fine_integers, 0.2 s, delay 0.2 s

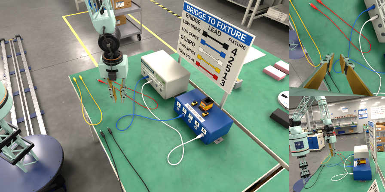R 609 369 108, 1 2 -100, 91 41 2, 27. Base. Camera 1057 -214 841, -32 63 -71, 89 46 1
60865,36872,10782,16994,26412,300,2750,0,0,0

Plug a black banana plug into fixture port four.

60460,26214,10683,10552,29627,26,2749,0,5,5
